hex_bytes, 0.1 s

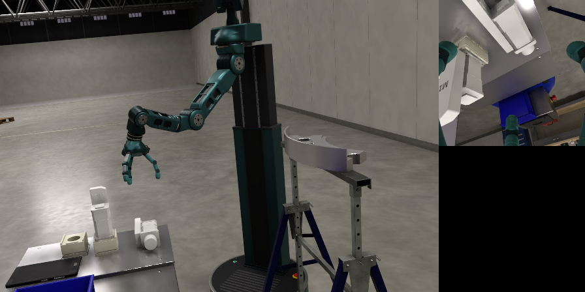R -359 423 1494, 6 93 -37, 63 -33 -70, 135, tips 0 -76 152, 66 38 152, -66 38 152. Camera 665, -2 21 98, 100 10 0

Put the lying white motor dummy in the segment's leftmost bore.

8167DA86E800800800155800800800800800800800800800
